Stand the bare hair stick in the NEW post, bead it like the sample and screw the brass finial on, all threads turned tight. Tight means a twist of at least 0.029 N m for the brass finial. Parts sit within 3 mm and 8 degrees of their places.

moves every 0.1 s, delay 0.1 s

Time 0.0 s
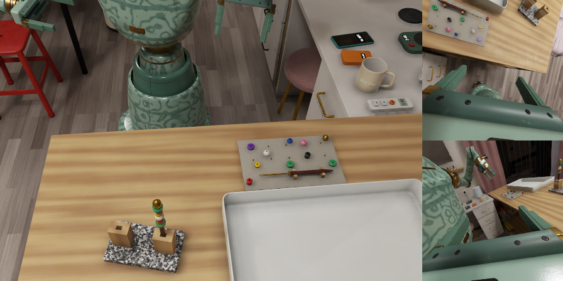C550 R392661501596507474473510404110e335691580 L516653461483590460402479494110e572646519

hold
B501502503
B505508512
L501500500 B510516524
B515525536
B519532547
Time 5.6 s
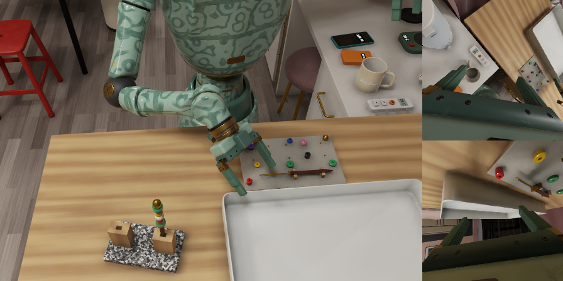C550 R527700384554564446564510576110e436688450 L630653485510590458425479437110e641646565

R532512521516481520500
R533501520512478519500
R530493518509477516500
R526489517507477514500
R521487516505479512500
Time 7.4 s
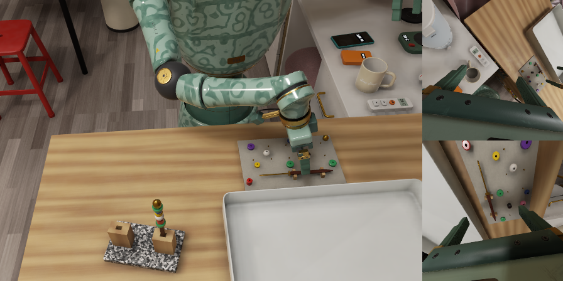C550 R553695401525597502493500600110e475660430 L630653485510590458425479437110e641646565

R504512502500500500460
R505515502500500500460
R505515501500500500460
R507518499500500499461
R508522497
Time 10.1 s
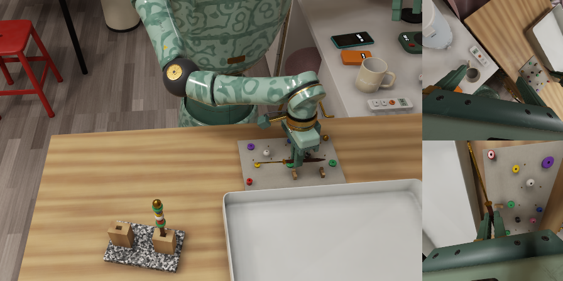C550 R549699396506599486475515596008e480659431 L630653485510590458425479437110e641646565

R465491486490491512500
R464491486489491512500
R464491486489490512500
R464491486490490512500
R464490485490491512500
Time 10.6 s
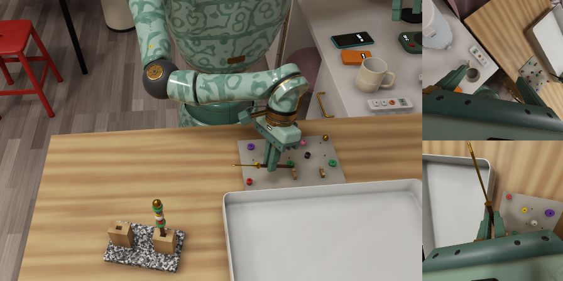C550 R530695389490594466453525585008e469657427 L630653485510590458425479437110e641646565

R465490486490491512500
R466490486489491512500
R465490486489490512500
R465490486490490512500
R466490486490491512500
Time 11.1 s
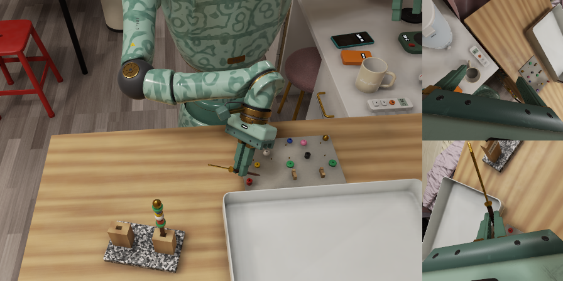C550 R512690382478581446434528569008e455655425 L630653485510590458425479437110e641646565

R466489486489491512500e473502503
R466489486489491512500
R466489486490491512500
R467490486490490512500
R467489486489490511500
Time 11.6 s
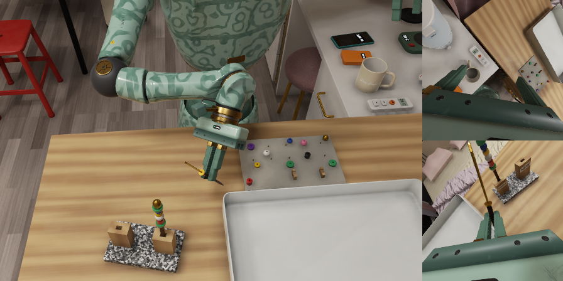C550 R493684374473564428417523551008e440655426 L630653485510590458425479437110e641646565

R467489487489490511500
R467488487489490512500
R468488487489491512500
R468489487490491511500
R469489488490491511500
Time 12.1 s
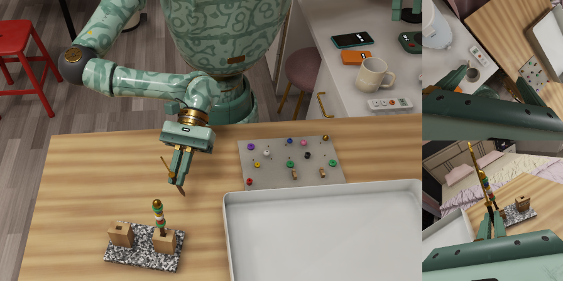C550 R476678367476542413406512532008e421650431 L630653485510590458425479437110e641646565

R471489489490491511500
R477491491492493508500
R484494494495495505500
R492497497497497503500
hold
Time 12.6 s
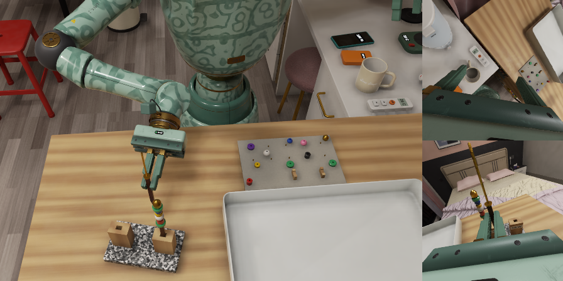C550 R464674362482526405402500519008e408645438 L630653485510590458425479437110e641646565

hold
R491500494
R480501487500501500500
R471501482
R467501479
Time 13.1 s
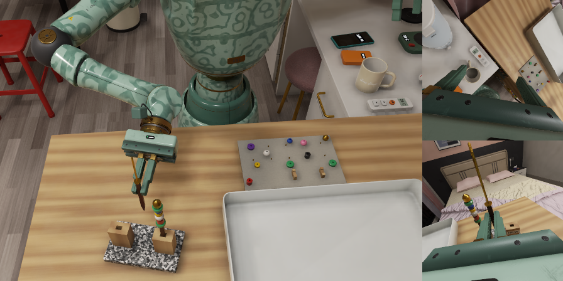C550 R458674359482526405402500519008e405644440 L630653485510590458425479437110e641646565

R470502481
R476504486500501500500
R486507492
R494511497e501499499
R499513500
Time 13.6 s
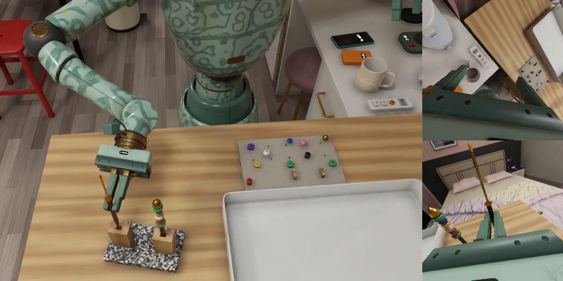C550 R446677351481525405402500520008e401642444 L630653485510590458425479437110e641646565

R500511501
R500507501
hold
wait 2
R500500500
R500501500
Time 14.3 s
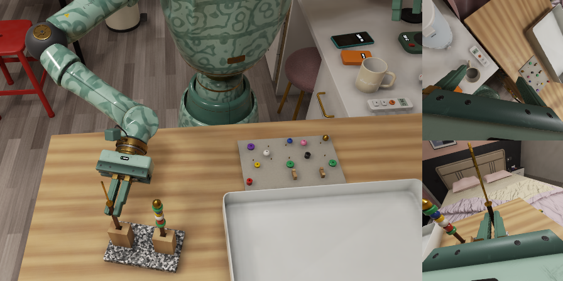C550 R446681351481525405402500520008e402643443 L630653485510590458425479437110e641646565

R500508501
R500515501
R500520500
R500522500
R500520501
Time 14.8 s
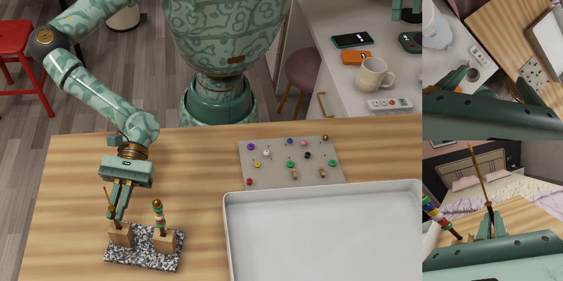C550 R446686351481525405402500520008e403645442 L630653485510590458425479437110e641646565

R500516501
R500512501
R500509501
R500505501
R500502500501500500500
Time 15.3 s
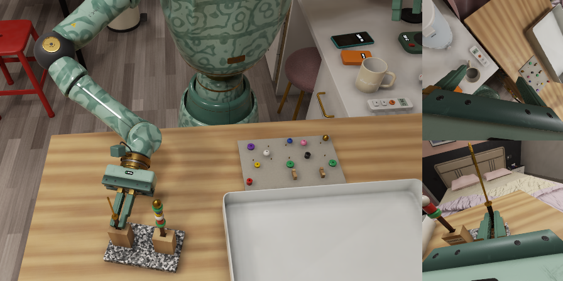C550 R446695351481525405402500520008e405649442 L630653485510590458425479437110e641646565

R499502500
hold
R499502501501500500518
hold
hold
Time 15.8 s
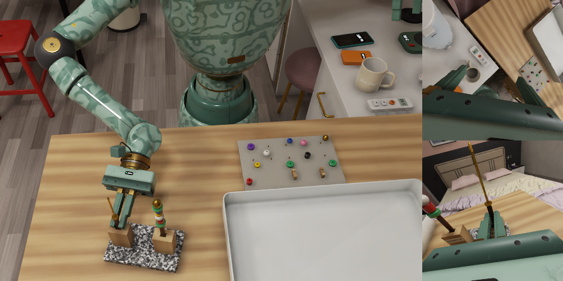C550 R446695351481525405402500520016e405649442 L630653485510590458425479437110e641646565

R500499500
R501498502
R502495511
R505492523
R512490531
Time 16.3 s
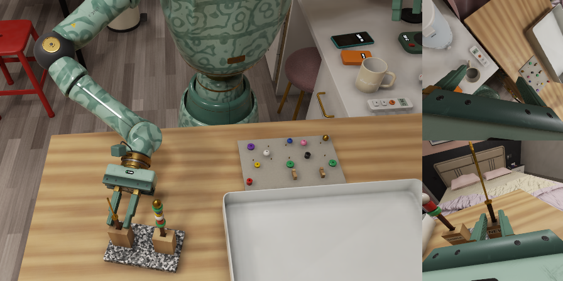C550 R446695353481526405402500520026e404648442 L630653485510590458425479437110e641646565

R520490533501499500506
R529496529505495501500e501498498
R536502523510492502500
R544505520514490503500
R551506521515489503500
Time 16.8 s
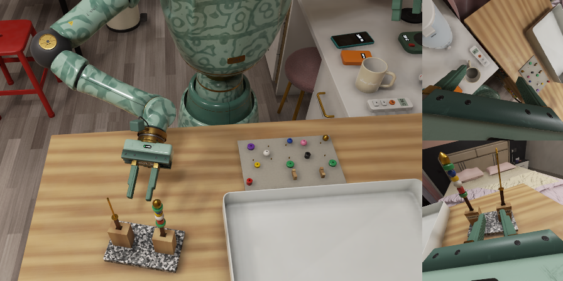C550 R458692368486533407401497513032e403648443 L630653485510590458425479437110e641646565

R553507522514489503500
R553507522514490502500e527502481
R553507523514490502500e531500480
R553507523514489503500
R552507523514489503500
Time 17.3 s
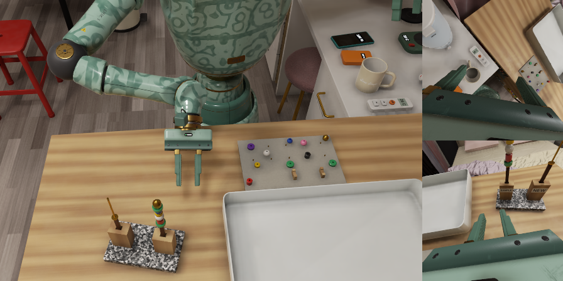C550 R486696379502556417401492492032e416649434 L630653485510590458425479437110e641646565

R552506523514490503500
R552506524514490503500
R552506523514489502500
R552506524514489502500
R552506524514490503500
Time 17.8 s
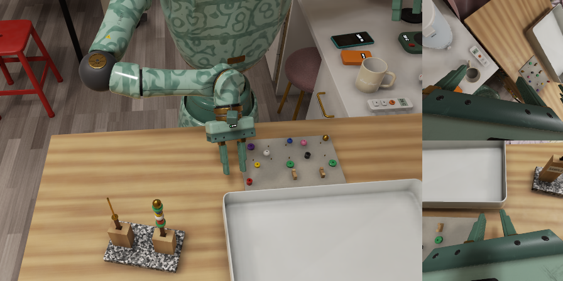C550 R515700391513576436405491471032e436650426 L630653485510590458425479437110e641646565

R552505524514490503500
R551505524514489502500
R548506524514489502500
R544506522513490502500
R531509515508493501500
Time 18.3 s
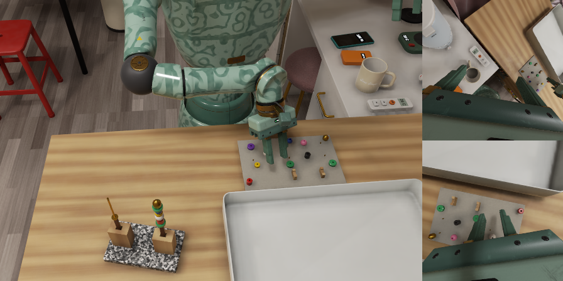C550 R542703403519590461413497451032e460650423 L630653485510590458425479437110e641646565

R517513509504497500500
R506510504501499500500
hold
hold
hold
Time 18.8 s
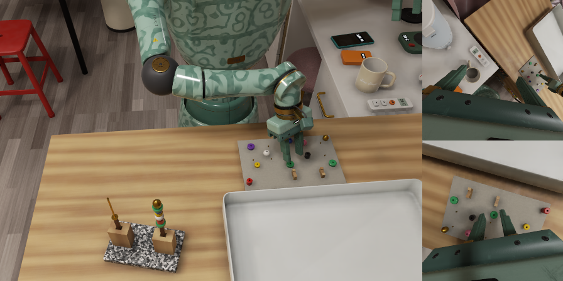C550 R552708408520593470416500445032e469652425 L630653485510590458425479437110e641646565

hold
R499509499
R499518499
R500520500
R500517500
R500510501
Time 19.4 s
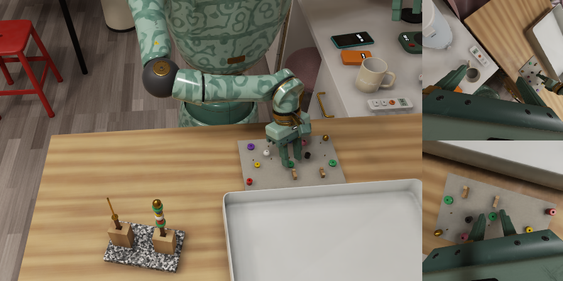C550 R552714407520593470416500445032e469655426 L630653485510590458425479437110e641646565

R500503501
hold
R500500501500500500468
hold
R499499500
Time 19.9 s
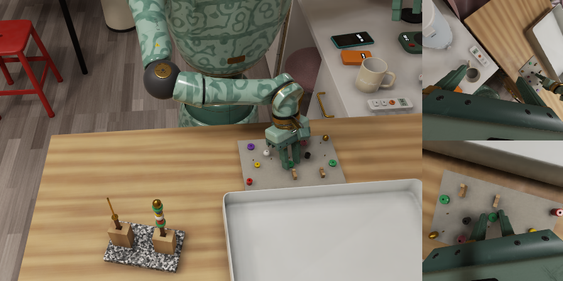C550 R552716408520593470416500445020e470657427 L630653485510590458425479437110e641646565

hold
hold
hold
R500490500
R499480499
R492470496500501500500
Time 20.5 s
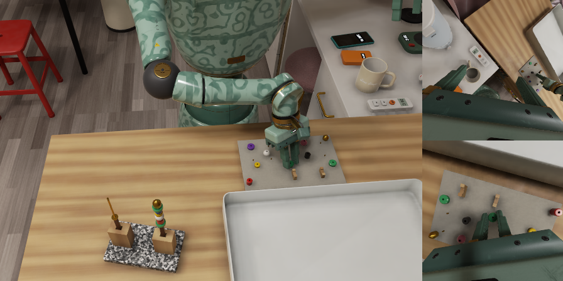C550 R551715408520593470416500445019e469656426 L630653485510590458425479437110e641646565

R483466492500502500500
R470470485500503500500
R459477480501504500500
R455480478501505500500
R454480477500505501500
